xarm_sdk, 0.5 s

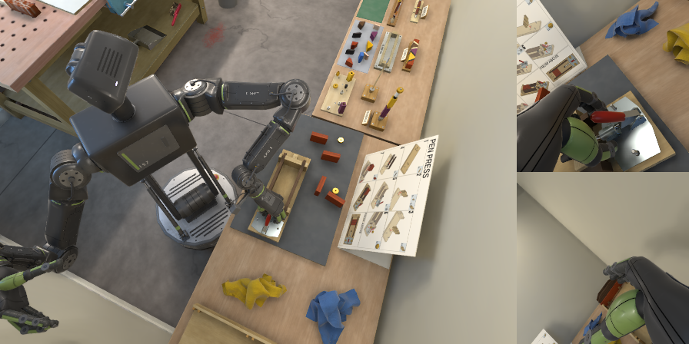R 375 -319 423, 47 88 -9, 88 -47 5, 96, tips 15 -12 123, 21 106 124, 4 106 125, -13 107 122, -28 104 102. L 451 211 66, 8 -8 -99, -88 -48 -3, 35, tips 15 -22 125, 24 -71 125, 7 -72 126, -10 -39 66, -22 -38 58. Base. Camera 632 49 1030, -33 22 -92, 59 81 -2
right.set_servo_cartesian([375.2, -319.3, 422.8, 151.7, -84.2, 90.0])
right.set_gripper_position(850)
right.move_thumb(14.9, -12.0, 123.1)
right.move_index(21.1, 105.6, 124.2)
right.move_middle(3.9, 106.3, 125.3)
right.move_ring(-12.5, 106.7, 121.6)
right.move_little(-28.2, 104.4, 102.2)
left.set_servo_cartesian([451.5, 210.9, 66.3, -178.0, -6.3, -61.6])
left.set_gripper_position(307)
left.move_thumb(14.9, -21.9, 124.5)
left.move_index(23.8, -71.5, 125.1)
left.move_middle(6.8, -71.6, 125.6)
left.move_ring(-10.2, -39.4, 65.7)
left.move_little(-21.6, -38.2, 57.9)
base.move(0.0, 0.0, 0.0)

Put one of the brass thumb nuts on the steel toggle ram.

right.set_servo_cartesian([374.4, -319.5, 423.0, 151.1, -84.2, 90.6])
left.set_servo_cartesian([447.9, 214.0, 115.7, -178.0, -6.3, -61.6])
left.set_gripper_position(309)
left.move_thumb(15.0, -22.0, 124.5)
left.move_index(23.7, -72.5, 125.2)
left.move_middle(6.8, -71.5, 125.6)
left.move_ring(-10.5, -39.8, 66.2)
left.move_little(-20.6, -39.2, 58.9)
base.move(-0.1, 0.3, 0.0)
